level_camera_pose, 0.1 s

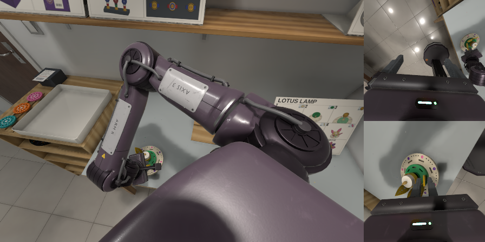R -159 640 216, 8 91 40, 22 38 -90, 16. L -460 295 -7, 0 100 0, 71 0 71, 110. Base. Head -45 54. Camera 716, 0 80 59, 100 0 0
R460660304508591540522538410016 L385574248500600500571500571110 B500500500 E500500

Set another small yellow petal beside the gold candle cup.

R460659304508591540522538410016
